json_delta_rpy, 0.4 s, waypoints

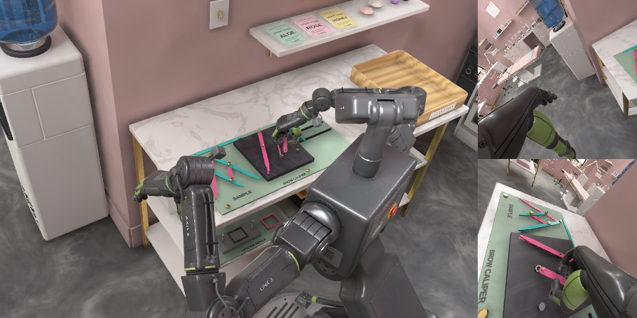R 416 -303 60, -4 4 -100, 81 58 0, 3, tips 18 33 107, 19 58 108, 7 44 64, -10 41 58, -22 41 52. L 344 373 357, 0 0 -100, -100 0 0, 96, tips 15 12 123, 21 -106 124, 4 -106 125, -13 -107 122, -28 -104 102. Base. Camera -244 932 1289, 41 -60 -69, -78 -62 7

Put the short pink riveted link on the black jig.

{"right": {"position": {"x": 9.8, "y": 12.8, "z": -17.3}, "rotation": {"roll": 0.3, "pitch": -0.2, "yaw": 8.0}, "grip": 0.00, "thumb": {"thumb_x": 0.5, "thumb_y": 3.1, "thumb_z": -2.2}, "index": {"index_x": 0.1, "index_y": -3.7, "index_z": -1.4}, "middle": {"middle_x": 0.0, "middle_y": 0.1, "middle_z": 0.0}, "ring": {"ring_x": 0.3, "ring_y": -0.2, "ring_z": 0.1}, "little": {"little_x": 0.4, "little_y": 0.1, "little_z": 0.1}}, "left": {"position": {"x": 0.3, "y": 0.1, "z": -0.1}}, "base": {"forward": 0.0, "left": -0.2, "turn_left": 0.0}}
